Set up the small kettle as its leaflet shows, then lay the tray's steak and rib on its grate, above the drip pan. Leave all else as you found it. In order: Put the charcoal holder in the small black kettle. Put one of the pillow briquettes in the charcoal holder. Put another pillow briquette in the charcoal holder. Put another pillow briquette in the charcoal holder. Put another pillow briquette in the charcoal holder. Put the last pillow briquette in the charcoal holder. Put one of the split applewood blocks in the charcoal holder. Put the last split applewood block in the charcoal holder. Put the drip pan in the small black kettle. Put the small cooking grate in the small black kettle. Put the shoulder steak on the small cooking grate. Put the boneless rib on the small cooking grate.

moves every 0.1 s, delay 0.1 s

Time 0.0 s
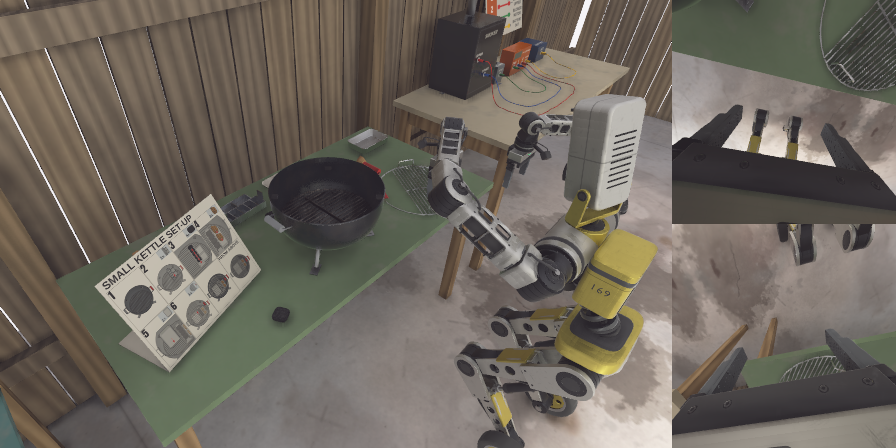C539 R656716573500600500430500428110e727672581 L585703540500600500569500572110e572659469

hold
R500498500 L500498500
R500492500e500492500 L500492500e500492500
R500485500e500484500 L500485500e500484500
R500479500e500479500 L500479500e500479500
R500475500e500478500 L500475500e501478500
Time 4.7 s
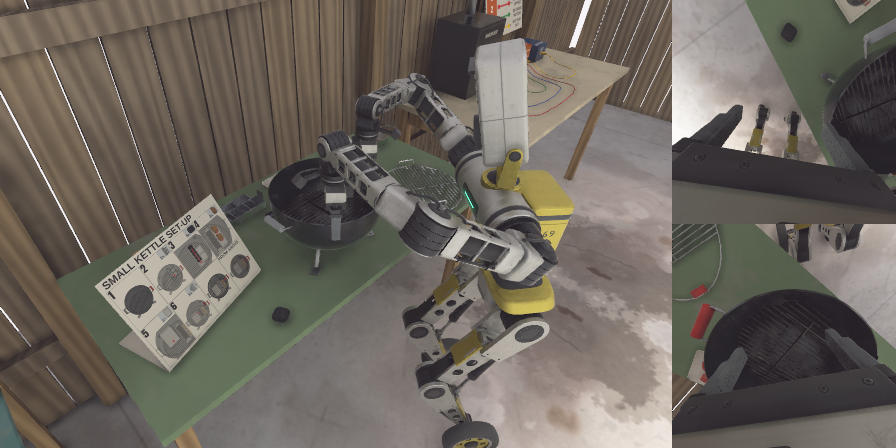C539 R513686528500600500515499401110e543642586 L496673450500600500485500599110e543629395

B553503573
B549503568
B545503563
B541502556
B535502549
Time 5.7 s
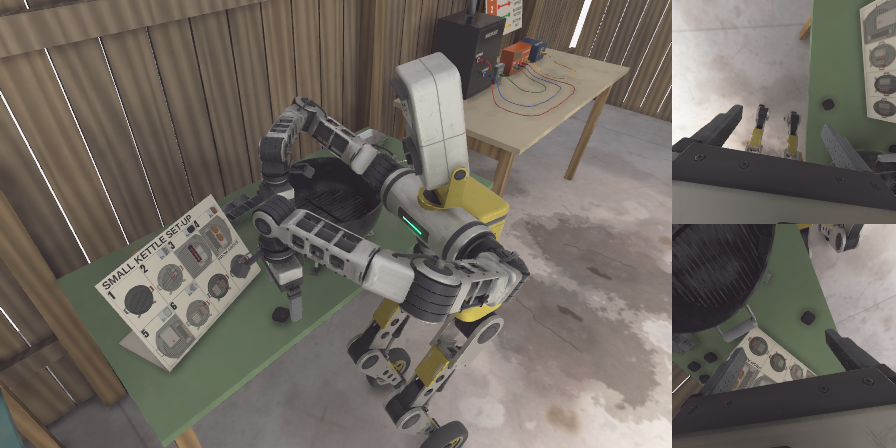C539 R462686473501600500551500414110e472642543 L476674395500600500448500585110e541629365

R501499502
hold
hold
L500500499
hold
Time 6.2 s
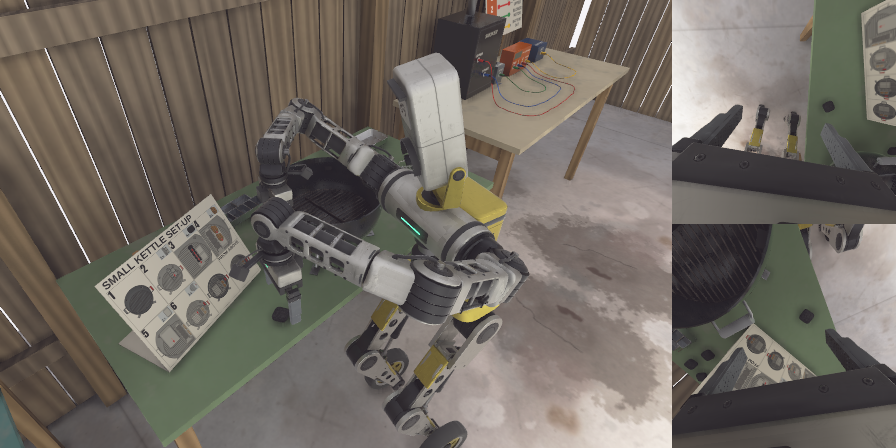C539 R462686473500600500552500414110e472642543 L476674395500600500448500585110e541630365

hold
R497499502500501500460
R483496511500506501460
R468493520500512503460
R459491526501516504481
R455490529501517504500
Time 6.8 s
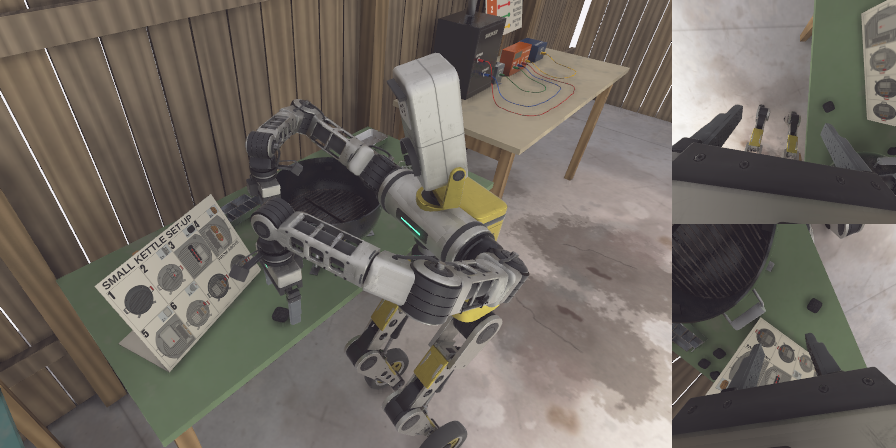C539 R450683480497600500538501407051e474644546 L476673395500600500448500585110e541630365

R454490530501517504500e504501505
R455490531501518504500
R459491534501518505500
R463494539501517505500
R468497545500517505500
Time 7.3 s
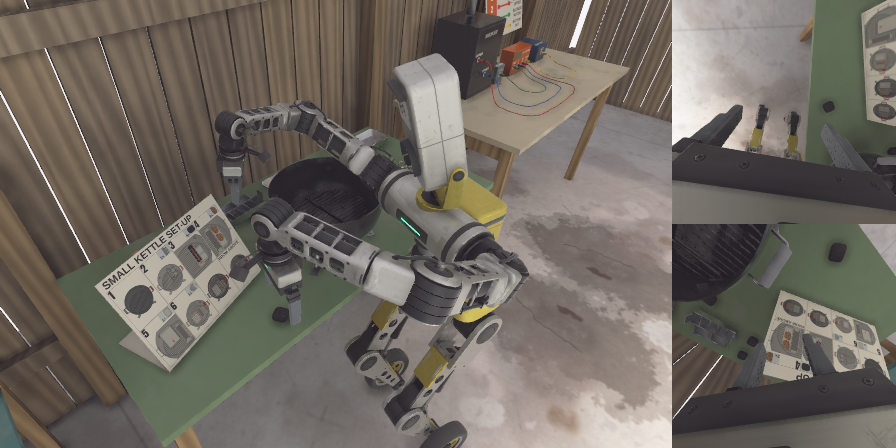C539 R427678498490599503506504400051e475646549 L476673395500600500448500585110e541630365

R472499548501518505500
R474499550501518505500
R475500550501518505500e506503508
R476502549501517504500
R479505547501517504500
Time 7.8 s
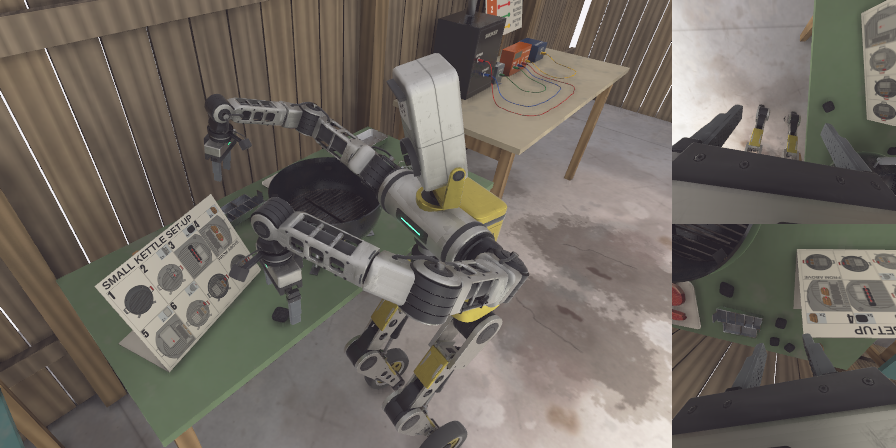C539 R412678524485599508472503404051e478650554 L476673395500600500448500585110e541629365

R485517543501518505500
R491529538501517505500
R497538534501516504500
R500543531501515504500
R502546529501512503500
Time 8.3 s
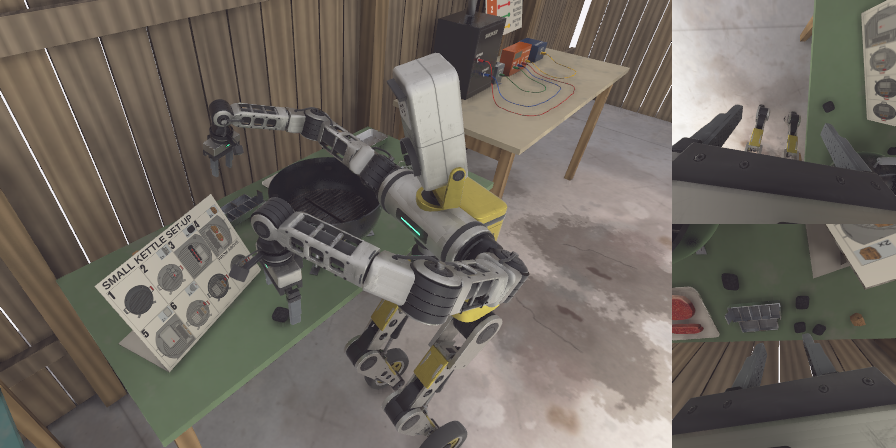C539 R407695544481597515444501417051e483659560 L476673395500600500448500585110e541630365

R502546529500508502500
R502546529500505502500
R502546529500502501500
R502546529
R502546529
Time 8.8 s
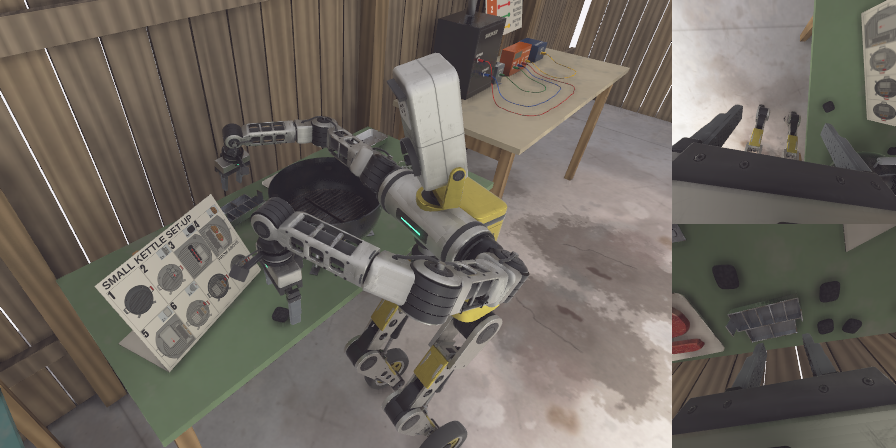C539 R408720560480597516437500423051e489667565 L476673395500600500448500585110e541630365

R503544528
R503541525
R501530519
R500518512
R500508505
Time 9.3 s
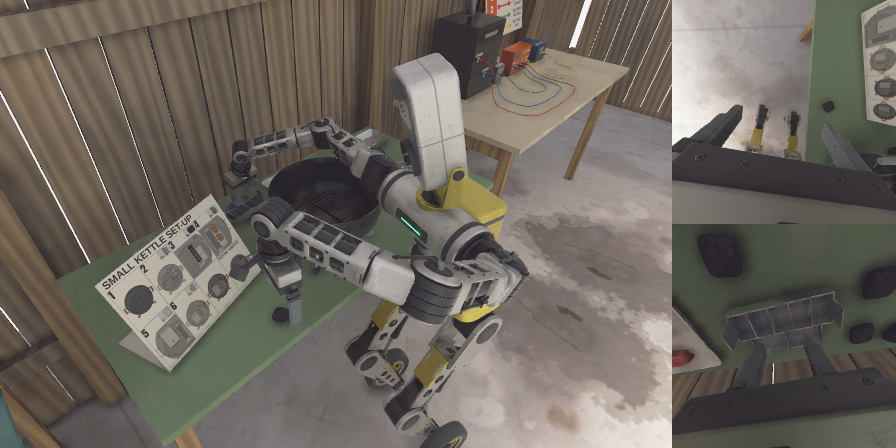C539 R408739572480597516437500423051e489668565 L476673395500600500448500585110e541630365

hold
hold
hold
R499516499
R499531498
R499534498
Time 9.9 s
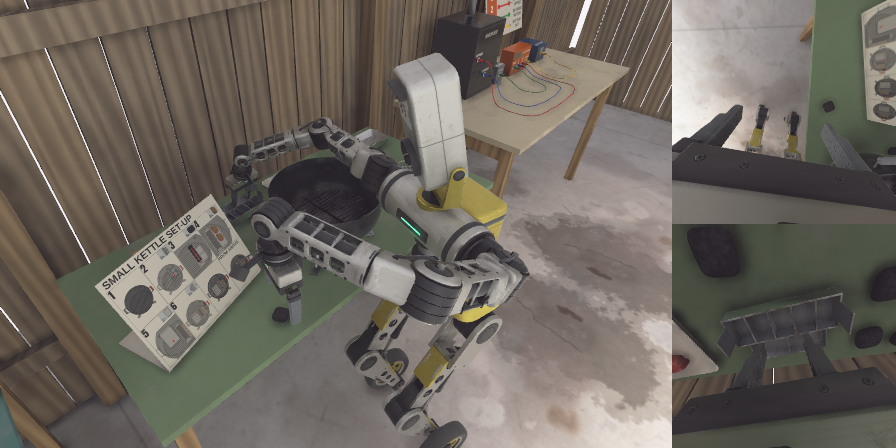C539 R408746572480597517437500423051e486667563 L476673395500600500448500585110e541630365

R499528499e489504491 Le500500500
R500519500
R501512500
hold
R500501500
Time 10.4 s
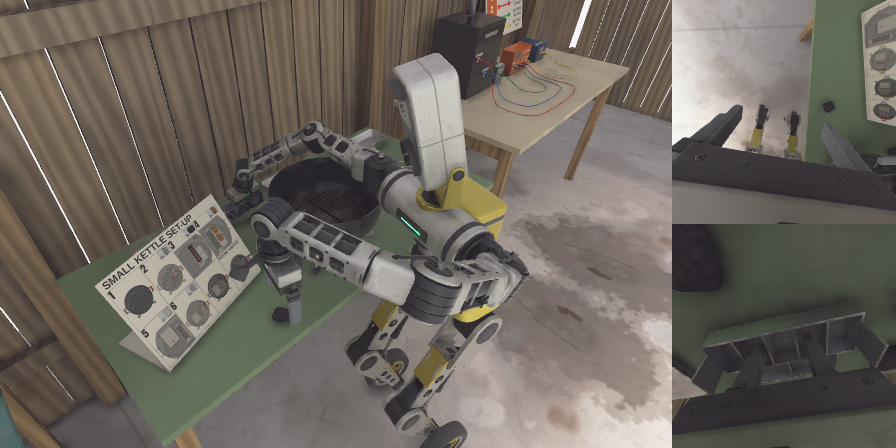C539 R408755572480597517437500423051e483668560 L476673395500600500448500585110e541630365

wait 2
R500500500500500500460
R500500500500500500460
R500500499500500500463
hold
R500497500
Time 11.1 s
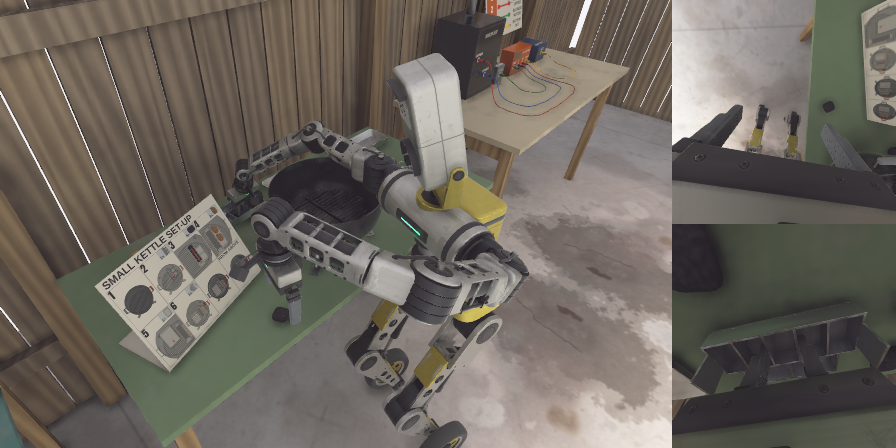C539 R408756572480597517437500423038e483669560 L476673395500600500448500585110e541630365

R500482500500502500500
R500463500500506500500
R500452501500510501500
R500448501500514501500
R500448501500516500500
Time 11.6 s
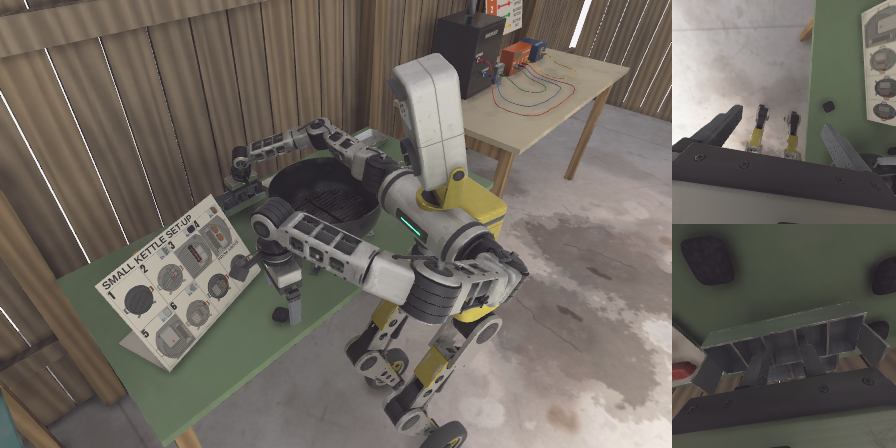C539 R408737572482597519426500432038e488667564 L476673395500600500448500585110e541630365

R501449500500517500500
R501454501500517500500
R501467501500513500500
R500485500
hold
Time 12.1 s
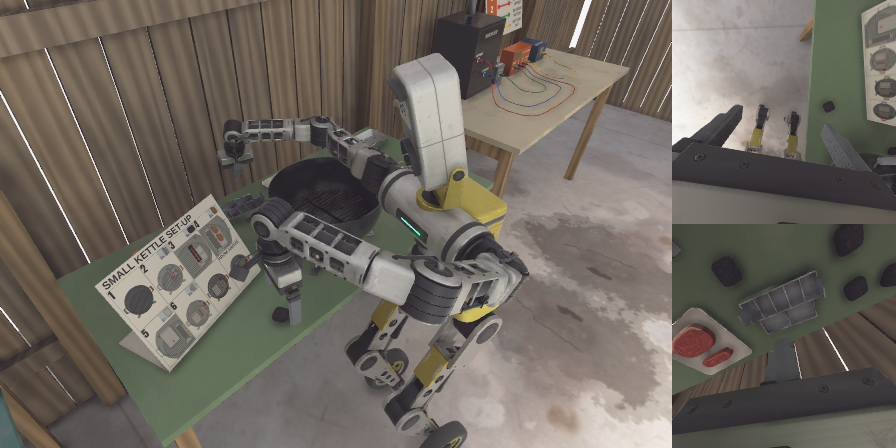C539 R409717573487597522412499452000e488666564 L476674395500600500448500585110e541630365

R500501500
hold
R500501500500500500540
R499514500500497500540
R499531499500493500540
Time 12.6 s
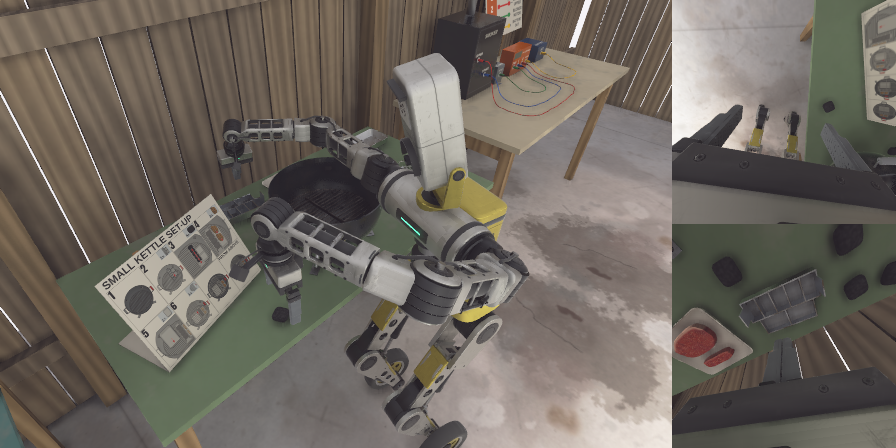C539 R408719572487597522413499450031e487666564 L476673395500600500448500585110e541630365

R499542500500491500520
R499543499500491500500
R499534499500492500500
R500522499500495500500
R501510500500498500500
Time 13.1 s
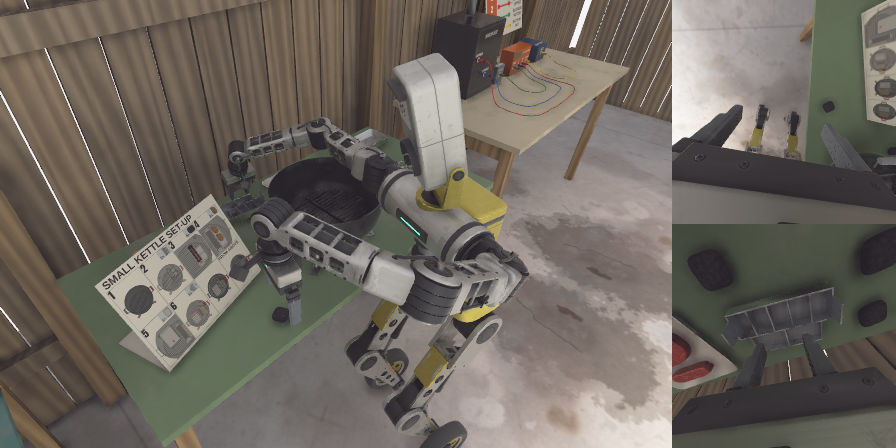C539 R408739572484597521421500438051e486667563 L476673395500600500448500585110e541630365

R500503500500499500500
hold
hold
R500516500
R500531500
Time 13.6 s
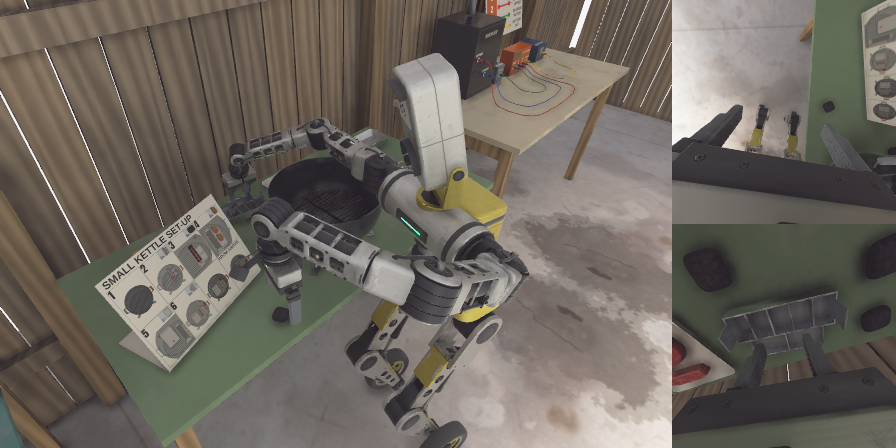C539 R408742572484597520422500438051e485667563 L476673395500600500448500585110e541630365

R500534501
R500528501
R500519500
R500511499
R500505500
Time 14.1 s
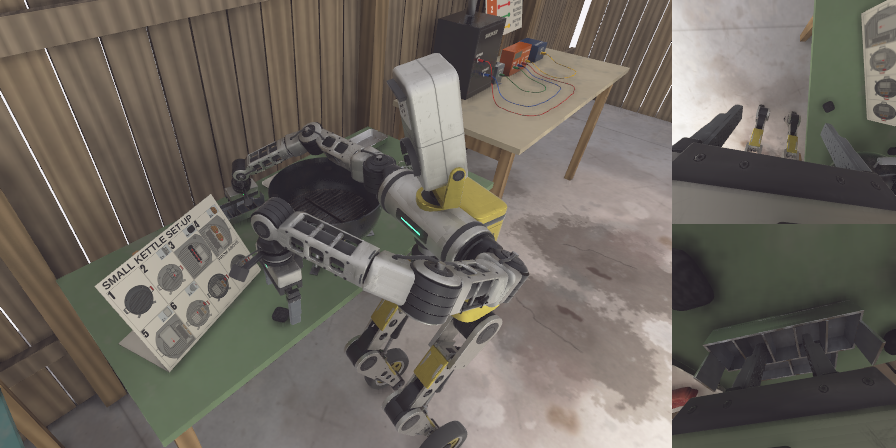C539 R408755572484597521422500438051e481669559 L476673395500600500448500585110e541630365

hold
hold
hold
R500499500500500500460
R500499500500500500460
R500500500500500500460
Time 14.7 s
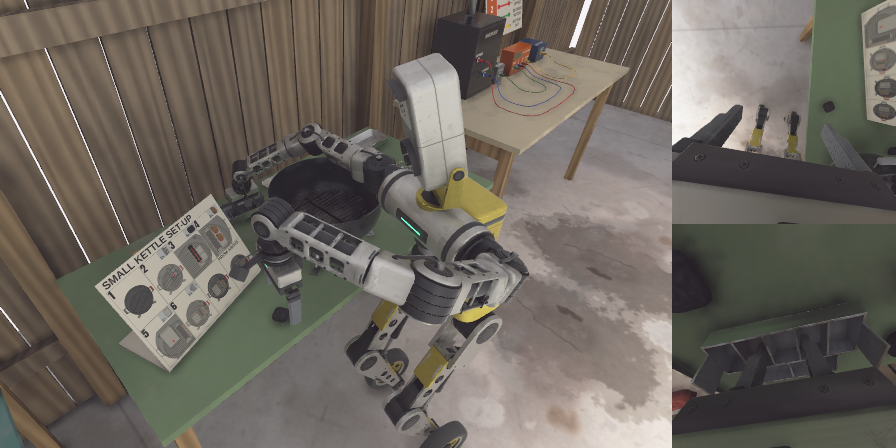C539 R408755573484597521422500438037e481670559 L476673395500600500448500585110e541630365

R500500500500500500490
R501489500500502500490
R503471500500504500490
R506454502500508501500
R511446502500512501500
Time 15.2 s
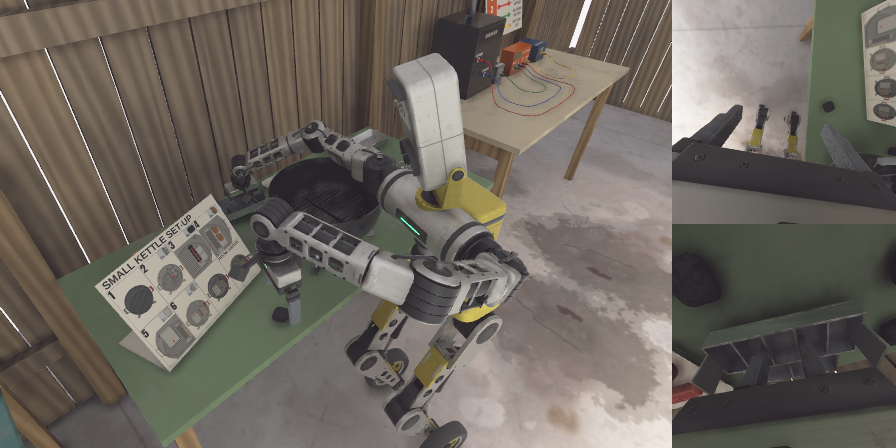C539 R409745573485597521418500443038e486668563 L476674395500600500448500585110e541630365

R514444503500515500500
R516445504500517500500
R516446504500518500500
R516446503500518500500
R516446503500517500500
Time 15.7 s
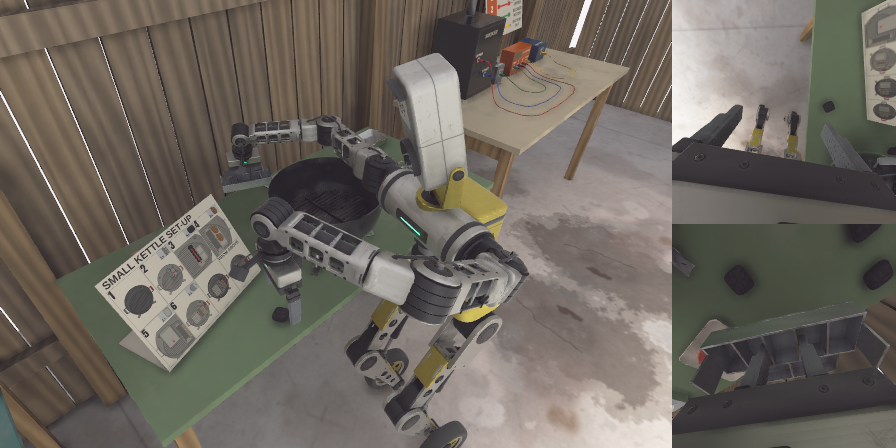C539 R418715575493597525404500471038e494666568 L476673395500600500448500585110e541630365

R516446503500517500500
R513456503500514500500
R507475501501508500500
R503489500501504500500
R502493499500502500500
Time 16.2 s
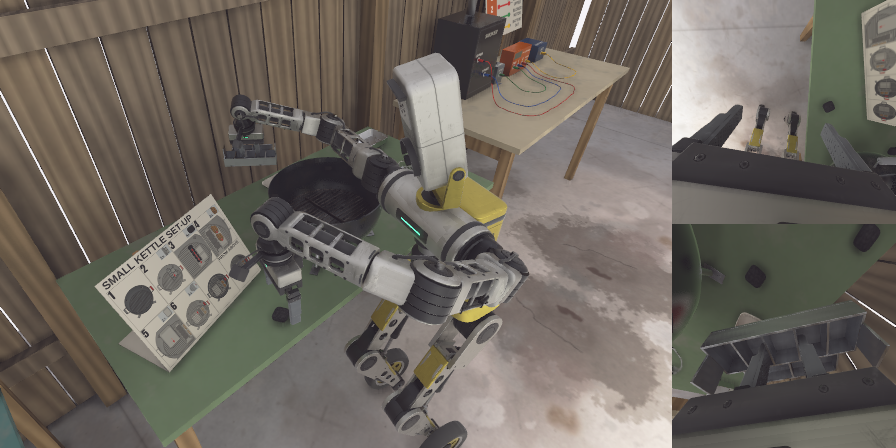C539 R424697576498597526400500492038e493666568 L476674395500600500448500585110e541630365

R502492499500502500500
R502492500500502500500
R502492500501502500500
R502492500501502500500
R503492499500502500500
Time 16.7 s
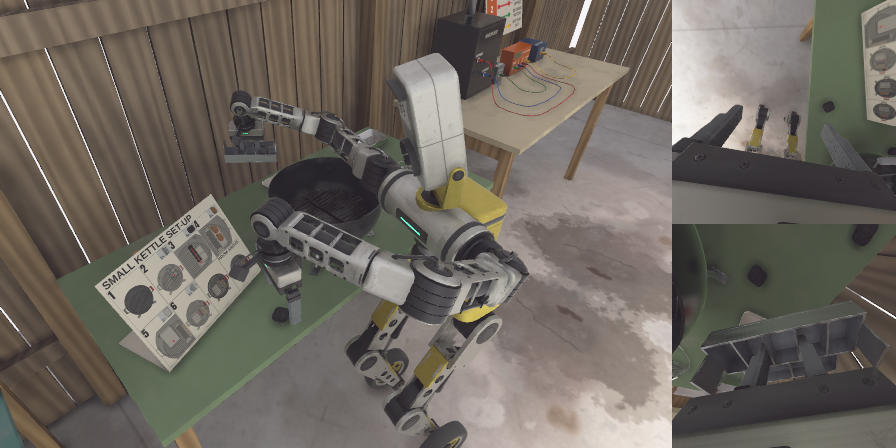C539 R425694576499597526400500496038e493665567 L476673395500600500448500585110e541630365

R503493500500503500500
R502493500
R502492500500502500500
R503492501500503500500
R503493501500503500500
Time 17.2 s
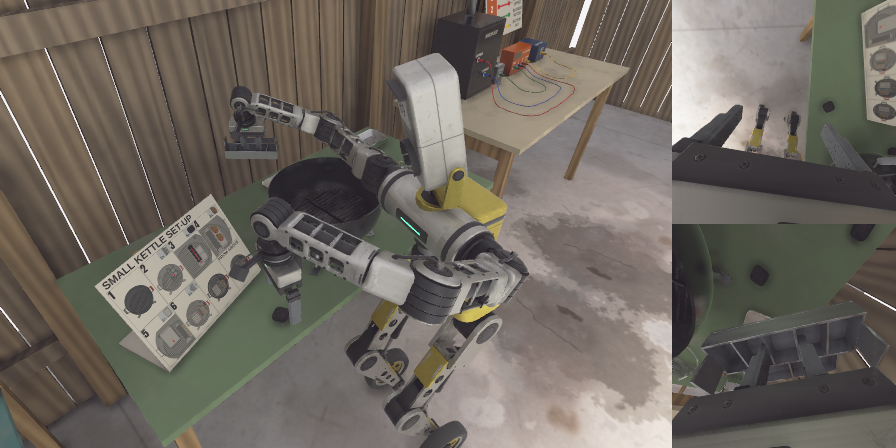C539 R426690577500597526400500501038e492665567 L476673395500600500448500585110e541630365

R503493500500502500500e501495501 Le500500500
R502493498501502500500e502493500
R505494496501503500500e505490502 Le500499500
R508493495500504500500e508487504 Le500500501
R509492493500505500500e509487503
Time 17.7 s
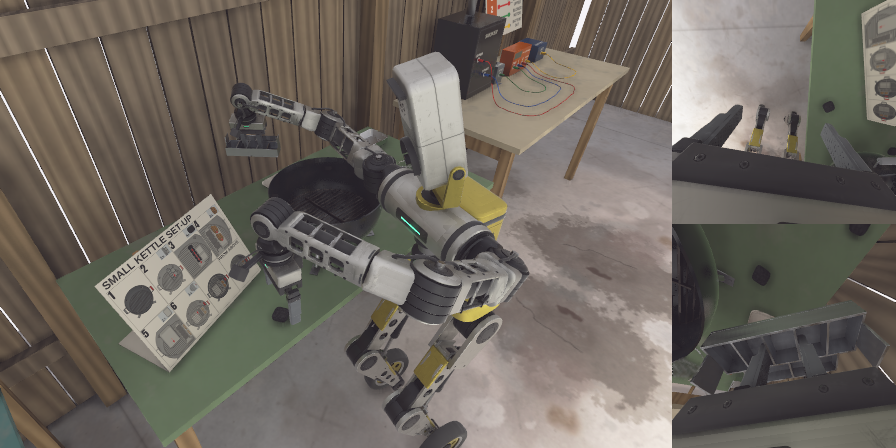C539 R428688576502597526400500506038e494661568 L476674395500600500448500585110e541629365

R509490491500506500500e508488502
R509491492500505500500e507491502
R508493494500505500500e507493502
R509493494500505500500e508491502
R517494483500509500500e513483503
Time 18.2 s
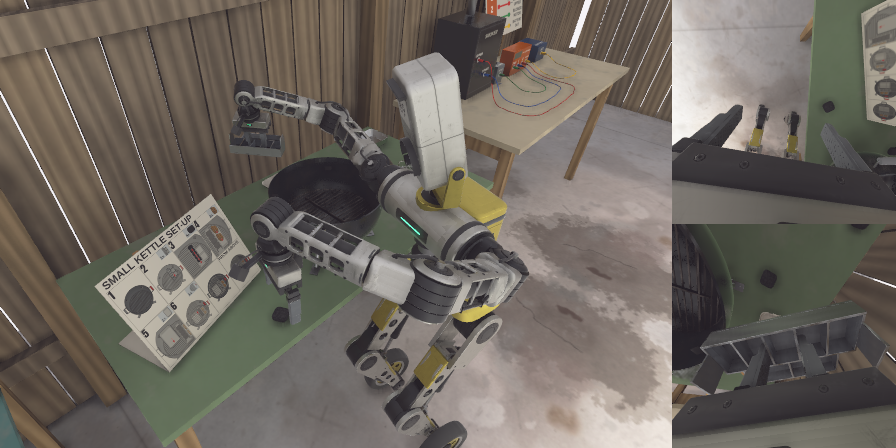C539 R433684572504597525401500516038e497655569 L476673395500600500448500585110e541629365

R529496468501514500500e522474504
R536498459501515500500e527469503
R535499456500513500500e523468499
R528499454499509500500e515468494
R522499450499505499500e506468489
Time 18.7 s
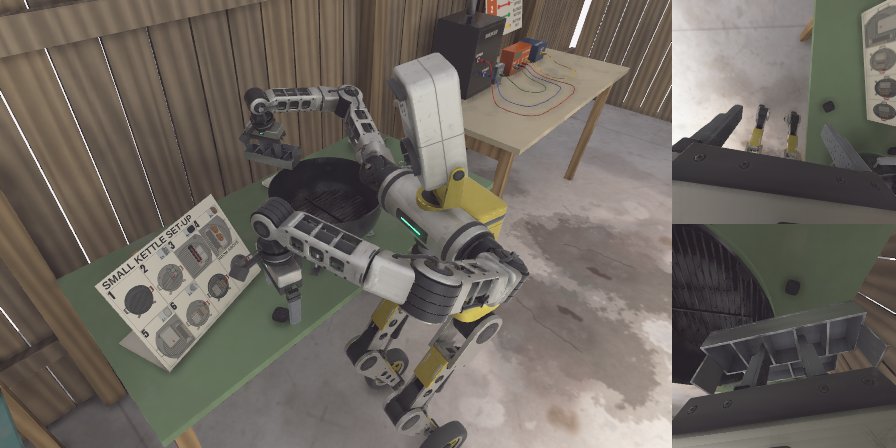C539 R450684551509597525408499538038e508639570 L476673395500600500448500585110e541629365

R518499448e500466484
R516499447e495467481
R515499447e490477483
R514499449e485487485
R510499460e486491488
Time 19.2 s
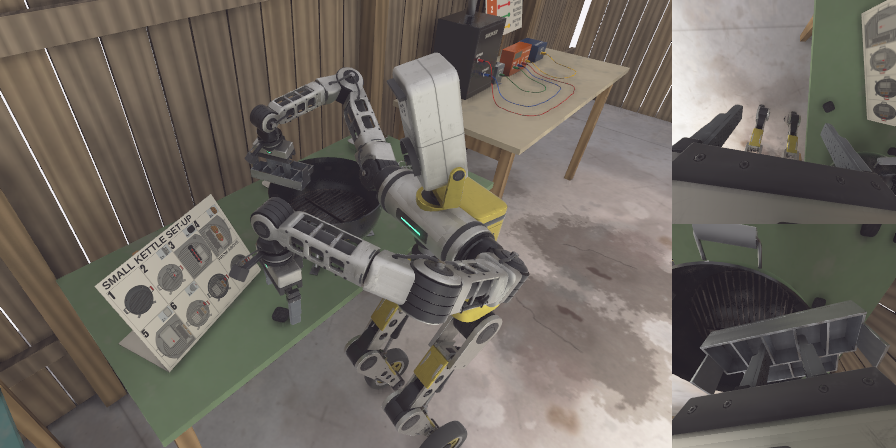C539 R459684523511596524408500540038e505625560 L476674395500600500448500585110e541629365

R507498474
R503498486
R501499495
hold
hold
hold
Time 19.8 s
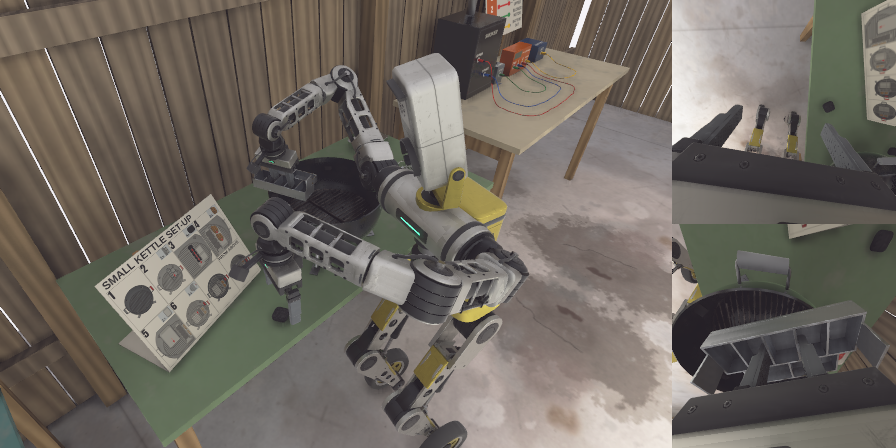C539 R461684516511597524408500540038e502624558 L476673395500600500448500585110e541629365

B495500500
B482500500
B467500500
B454500500
B446500500
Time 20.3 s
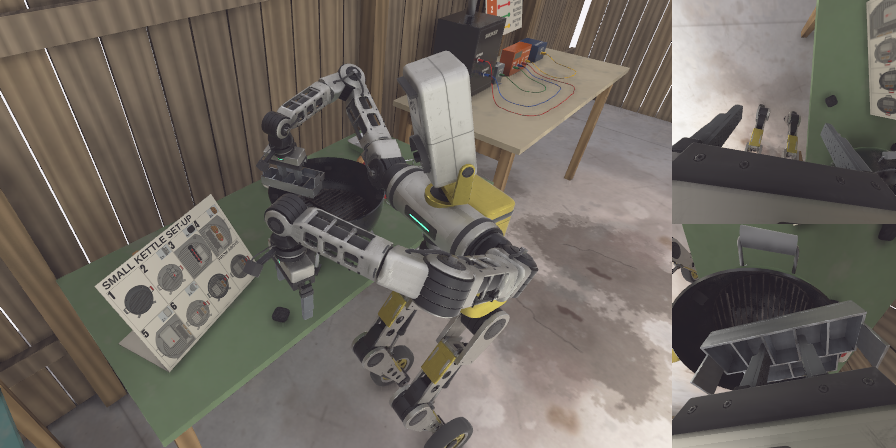C539 R472684523511597524408500540038e513624564 L486674401500600500448500585110e552629371

B444500500
B447500500
B455500500
B468500500
B483500500
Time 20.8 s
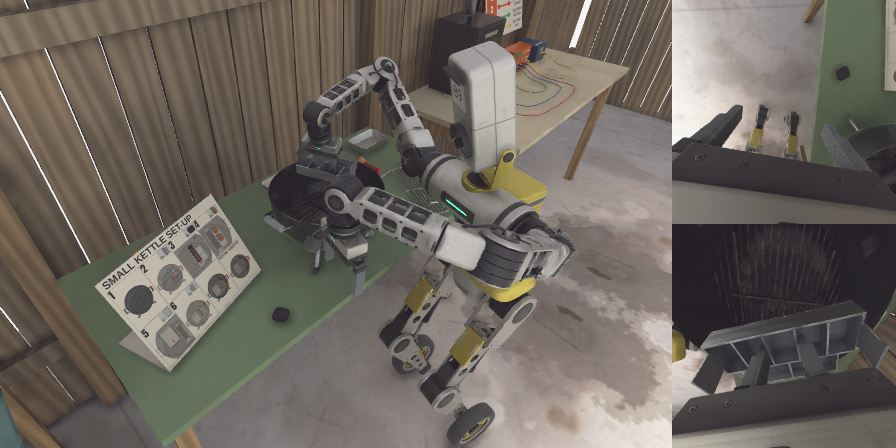C539 R495683537510597523408500540038e535624578 L509673415500600500448500585110e574629385

hold
hold
hold
hold
hold
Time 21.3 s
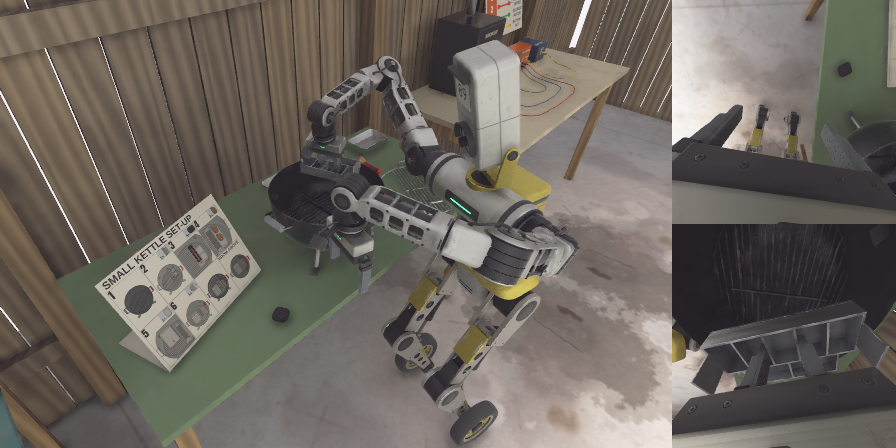C539 R495684537511597524408500540038e536624579 L510673415500600500448500585110e575629386

hold
hold
R504507504500506500500
R507516508500511500500
R508521510500514500500
R509522510501515500500
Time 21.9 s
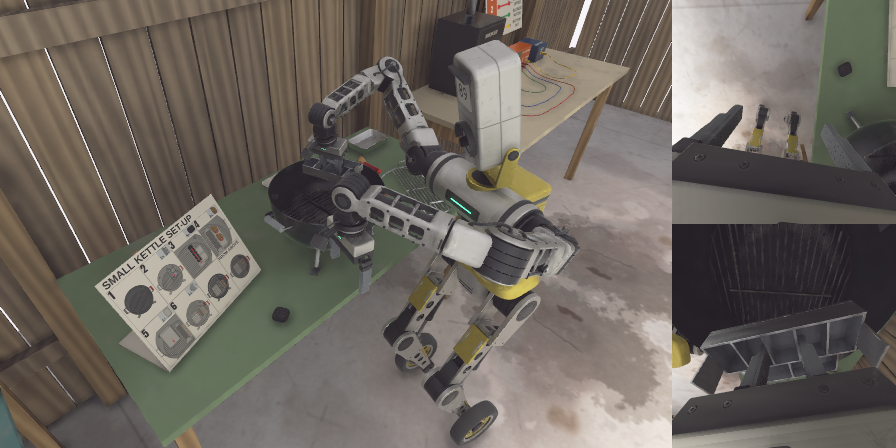C539 R497689539513597522413500549038e538626581 L510673416500600500448500585110e575629386

R509521510501515500500
R508518509500513500500
R505513507500509500500
R503507504501506500500
R502502501
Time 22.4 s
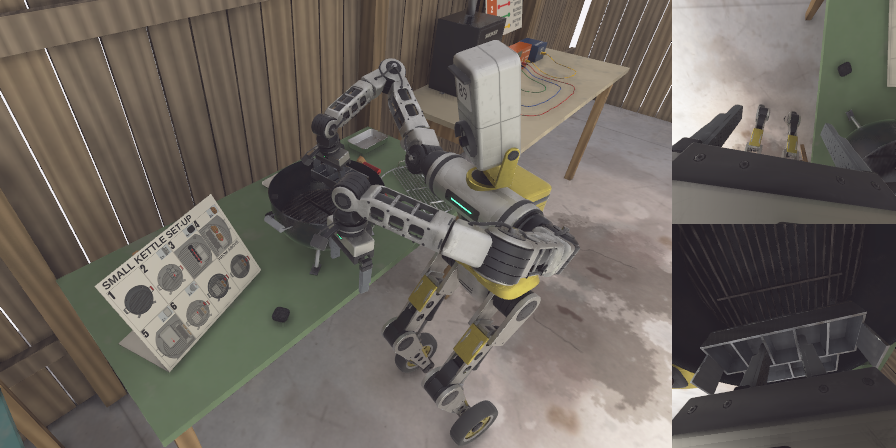C539 R501699544518597519427500568038e540627583 L510673416500600500448500585110e575629386

hold
hold
hold
R499512500
R499526501
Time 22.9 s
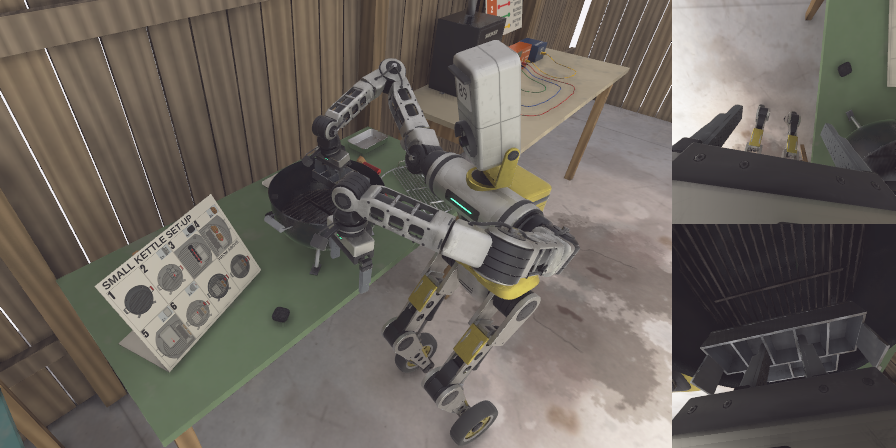C539 R501701544518597519428500569038e539628583 L510673416500600500448500585110e575629386

R500534501500500499500
R500534500
R500532500
R500528500
R500522499
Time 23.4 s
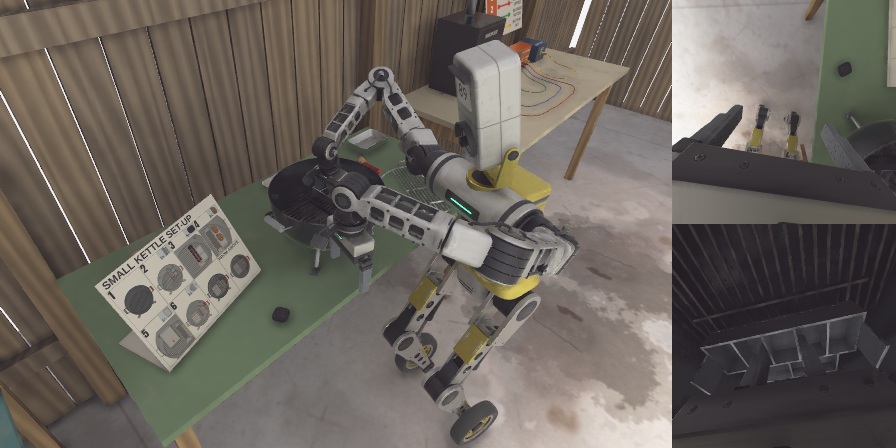C539 R501720545519596519428500569038e532635584 L510673416500600500448500585110e575629386

R500516499
R500509500
R500505500
hold
hold
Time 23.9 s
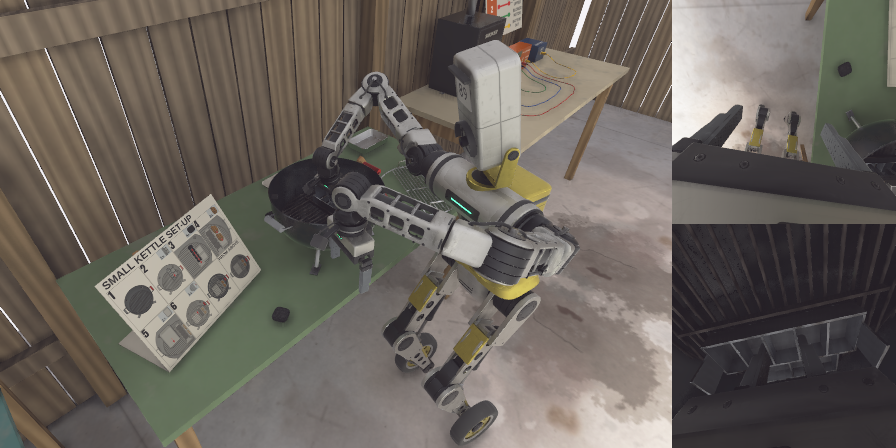C539 R501725545518596519428500569038e530638584 L510673416500600500448500585110e575629386

hold
R501501500500500500510
hold
hold
hold
R500491501
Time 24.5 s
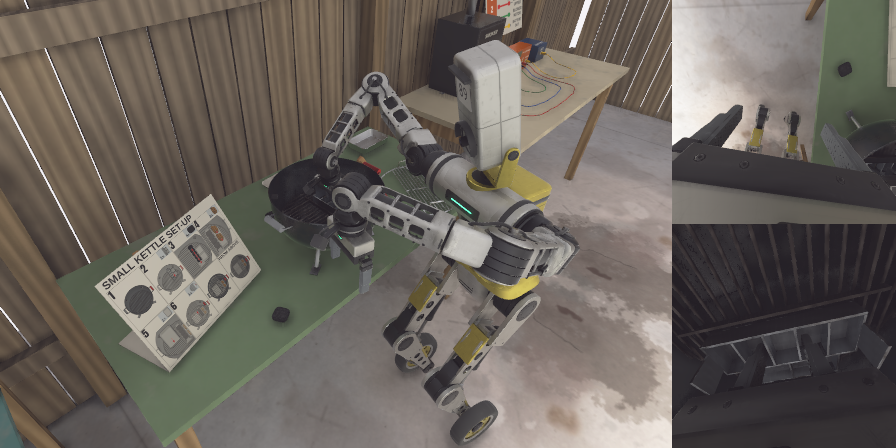C539 R501726545518596519428500569048e530638584 L510674416500600500448500585110e575629386

R499475502500498500500
R497464504501495500500
R495461508502491500500
R493461512503488499500
R492462515504485499500
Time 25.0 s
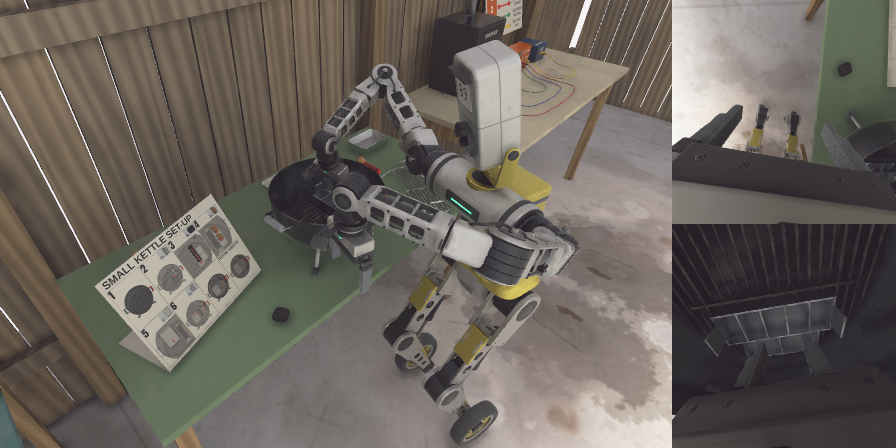C539 R499708548516596523420499560048e537629583 L510674416500600500448500585110e575629386

R491464516504485500500
R492467514504485500500
R493473512503488500500
R495482508502492500500
R497490504501496500500
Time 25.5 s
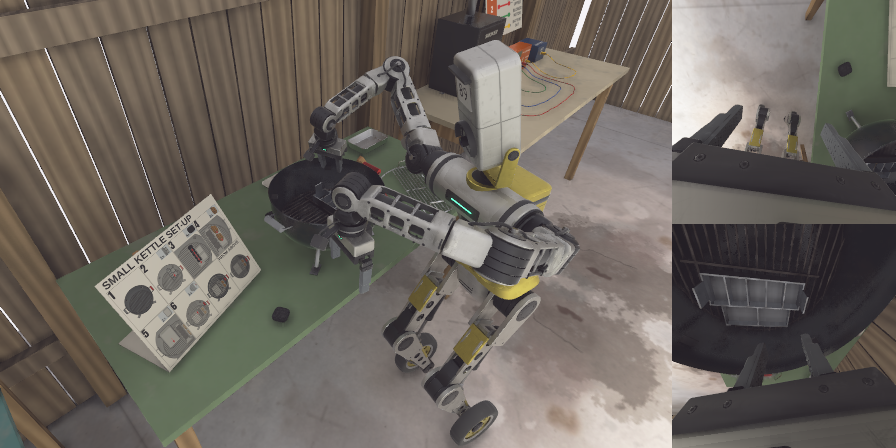C539 R495692555509594532408496538048e543625583 L510673416500600500448500585110e575629386

R499496502501498500500
hold
hold
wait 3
R499501499
hold
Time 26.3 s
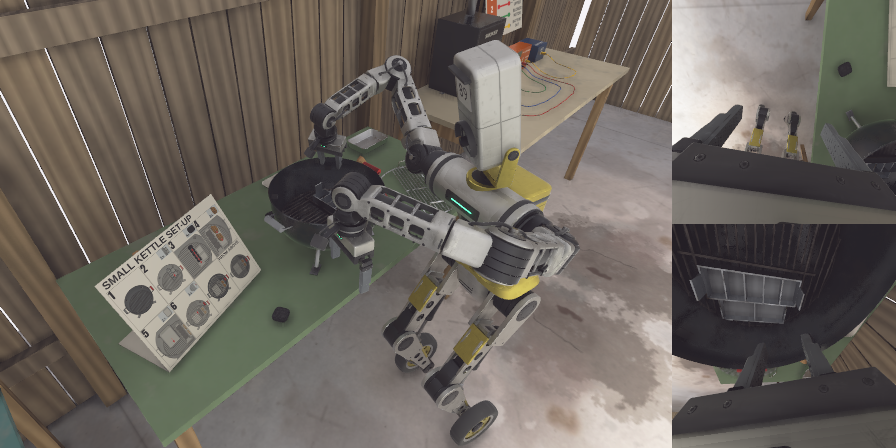C539 R494691555508594533407495537048e543625583 L510673416500600500448500585110e575629386

R499500500
hold
hold
B501500500
B507500502
B516500505
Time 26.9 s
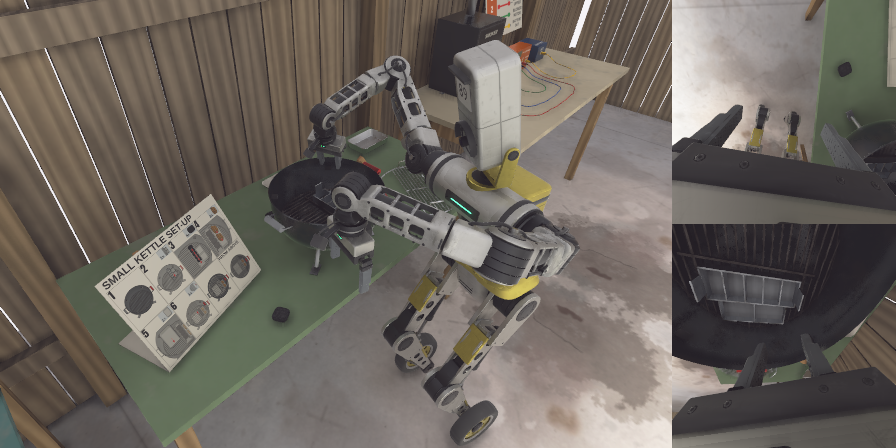C539 R493691554508594533407495537048e542625582 L510673415500600500447500585110e574629385

B528500509
B539500513
B548501516
B555501518
B560501520
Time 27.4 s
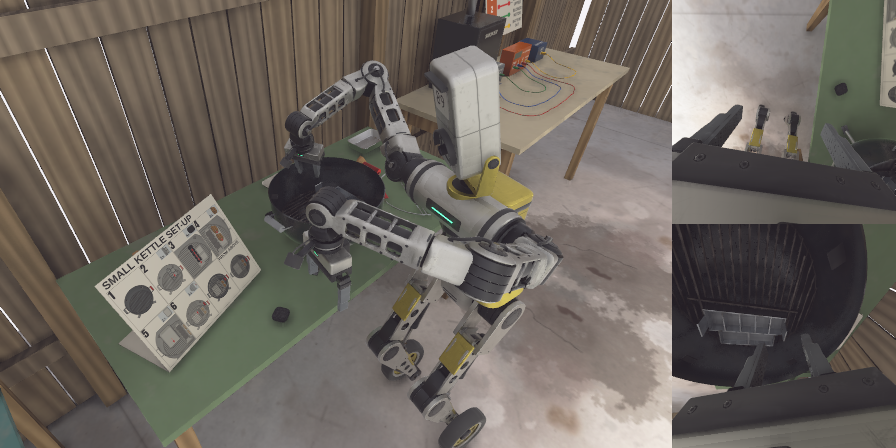C539 R471691536506594533405495532048e519625567 L494673398500600500443500582110e561629372

B564501522
B566502522
R500500499 L500500499 B565502521
B561501520
B556501519
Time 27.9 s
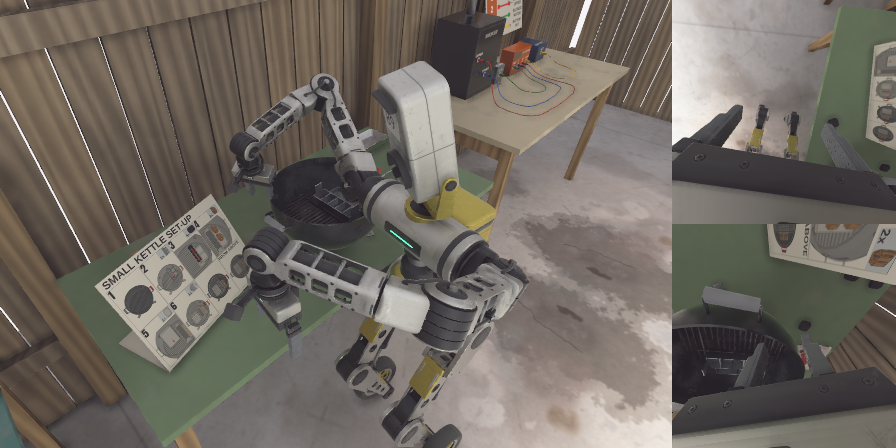C539 R438691505504594534403495524048e483625540 L472674369500600500437500577110e541629349

B550501517
B542501514
B532500511
B520500507
B509500503
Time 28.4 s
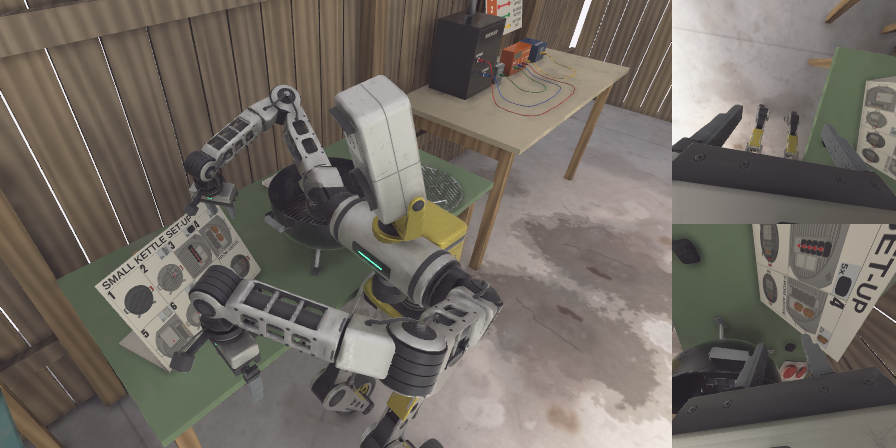C539 R419691486502594534402496519048e463625522 L460674352500600500433500574110e530629335

hold
hold
R500500501
hold
hold
hold
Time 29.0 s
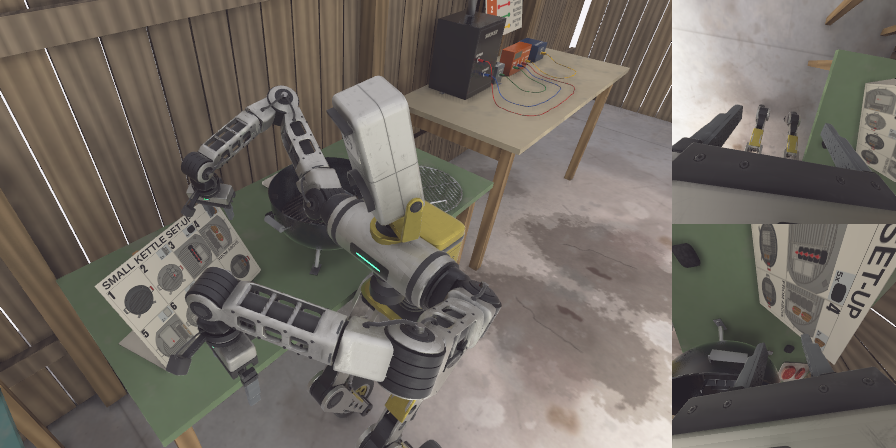C539 R419691486502594534402495519048e463625522 L461673352500600500433500574110e530629334

R494484510501495500527
R487469520503489500500
R483465526503486501500
R480469530503485501500
R476479537504485501500
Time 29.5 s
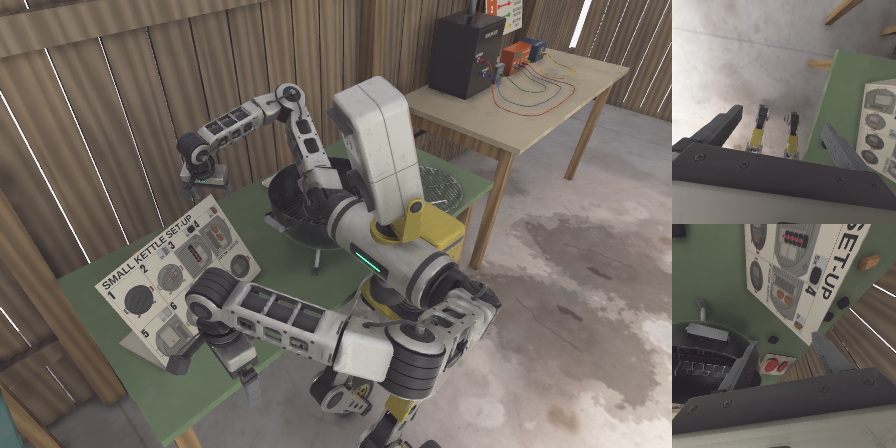C539 R412677496494593537400494500075e469624525 L460673352500600500433500574110e530629334

R474490541504485501500
R472496544504484501500
R470499545504484501500
R470500545505485501500
R470500544504485501500
